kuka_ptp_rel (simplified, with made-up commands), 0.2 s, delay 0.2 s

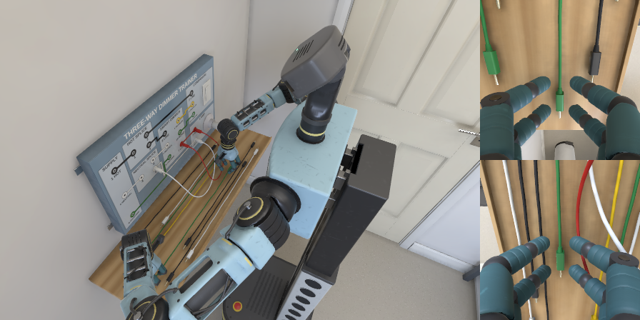R joints 51 55 -86 110 59 -72 59, 378 -213 47, -1 0 -100, 100 0 -1, 20, tips 19 -18 131, 19 18 131, -19 18 131, -19 -19 131. L joints 53 70 -87 108 67 -63 42, 381 324 48, 0 0 -100, -100 1 0, 20, tips 19 18 131, 19 -18 131, -19 -18 131, -19 18 131. Torso joints 798. Base. Camera 2 545 1016, 26 -62 -74, -90 -43 5

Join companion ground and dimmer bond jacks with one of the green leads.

R: PTP_REL {A1 -1.13, A2 -0.84, A3 -0.70, A4 -2.36, A5 -0.49, A6 2.41, A7 -3.56}
R: GRIP(20.7)
L: PTP_REL {A1 -1.29, A2 -1.68, A3 -0.33, A4 -2.96, A5 -0.07, A6 1.88, A7 -1.25}
L: GRIP(20.2)
